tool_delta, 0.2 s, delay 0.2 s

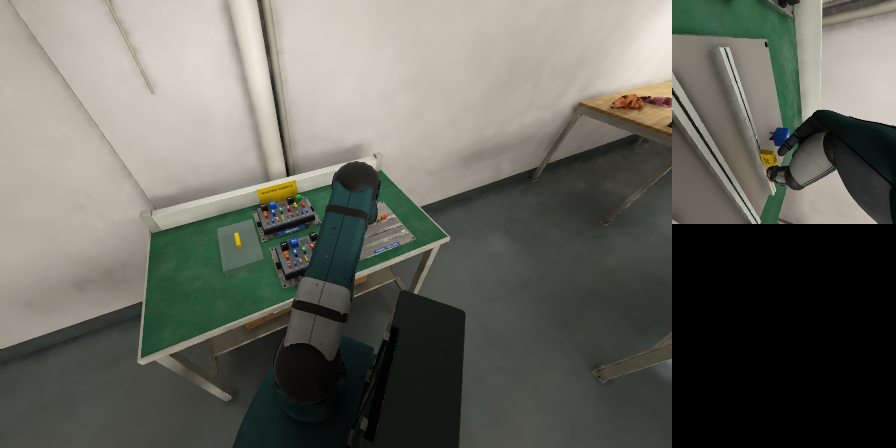R 172 767 779, 60 76 27, -41 0 91, 10, tips 15 30 124, 15 65 125, 6 44 74. Base. Head -68 46. Camera 1618, 0 72 69, 100 0 0

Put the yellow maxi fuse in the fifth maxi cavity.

R508501509501500500501t500500500i500500500m500500500 B500500500 E501500
